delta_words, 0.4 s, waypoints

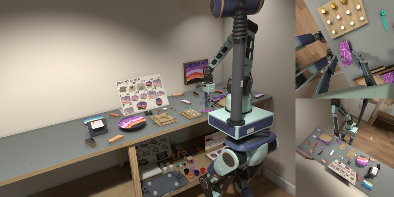R 403 591 1389, 0 100 0, -25 0 97, 59. Base. Camera 648, -3 33 94, 99 11 0

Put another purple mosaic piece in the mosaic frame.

R down 20 away 2 tipaway 0 B500500500
